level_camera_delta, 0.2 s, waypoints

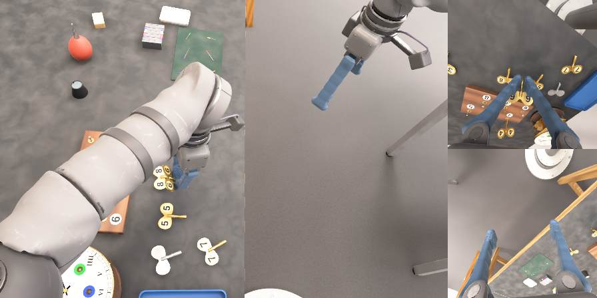R 307 512 447, 0 100 0, -67 0 -74, 124. L -11 643 269, -10 99 -13, 28 -10 -95, 6. Camera 702, 11 87 47, 99 -13 0

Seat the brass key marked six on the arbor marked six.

R500500500 L460494479495495521494
